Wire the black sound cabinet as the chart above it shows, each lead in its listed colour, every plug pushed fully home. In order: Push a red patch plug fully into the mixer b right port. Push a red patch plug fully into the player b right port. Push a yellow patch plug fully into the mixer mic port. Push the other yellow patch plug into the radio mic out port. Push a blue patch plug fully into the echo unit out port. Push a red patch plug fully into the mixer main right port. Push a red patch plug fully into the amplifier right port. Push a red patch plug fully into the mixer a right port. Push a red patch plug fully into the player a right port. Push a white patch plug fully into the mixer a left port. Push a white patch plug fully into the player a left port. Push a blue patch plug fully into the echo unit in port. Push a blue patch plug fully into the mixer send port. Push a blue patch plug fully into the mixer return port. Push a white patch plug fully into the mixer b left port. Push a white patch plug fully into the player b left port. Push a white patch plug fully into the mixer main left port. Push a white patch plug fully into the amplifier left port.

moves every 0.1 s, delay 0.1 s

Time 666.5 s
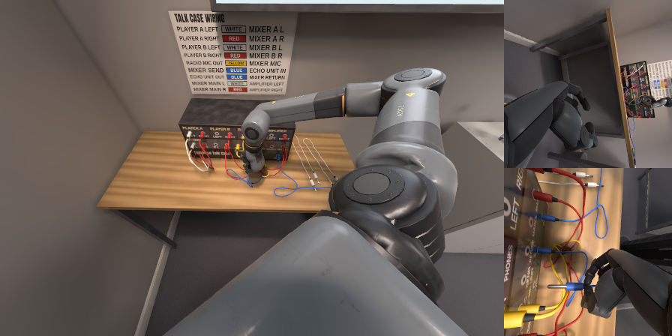C552 R497638360443574535558567454000t517536608i524551609m506544569r487542561e584549334 L471679219565480573558451435012t517474608i526434609m506456575r487460567e462596143 E465552

R500513504500502502500
R500505501
Rm500500499r500501499
Rm500500498
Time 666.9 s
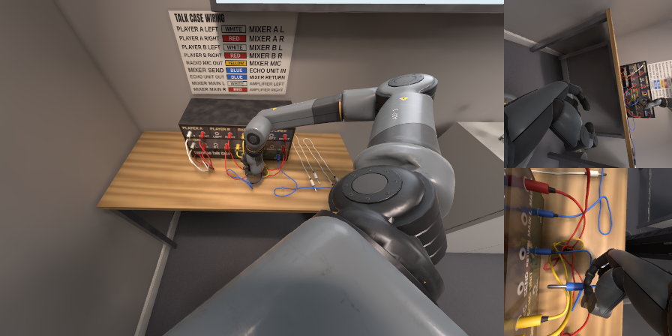C552 R497642361442573537555568452000t517536608i524551609m506544570r487541562e583552334 L471679219565480573558451435012t517474608i526434609m506456575r487460567e462596143 E465552

Rr500501498
R500500505500499500500
R501499511499498500500
R501498514498498500500
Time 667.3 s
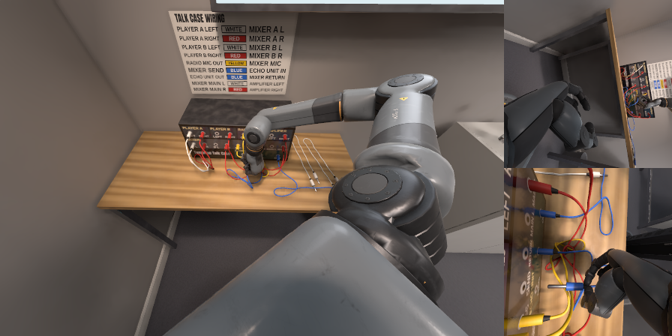C552 R498642363442573537556568453000t517536608i524551609m506544568r487542560e583552334 L471679219565480573558451435012t517474608i526434609m506456575r487460567e462596143 E465552

R501498515
R501499513
R501499510
R500499508
